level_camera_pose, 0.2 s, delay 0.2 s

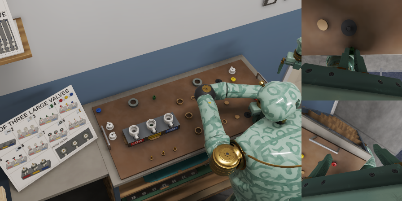R 727 1201 1154, -1 100 0, 93 1 -37, 110. L 533 1307 943, 0 100 0, 99 0 16, 15. Base. Camera 1348, 0 78 63, 100 -1 0
R682800539499600500593501463110 L633827486500600500599500516015 B500500500

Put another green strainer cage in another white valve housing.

L628821486500600500599500516013
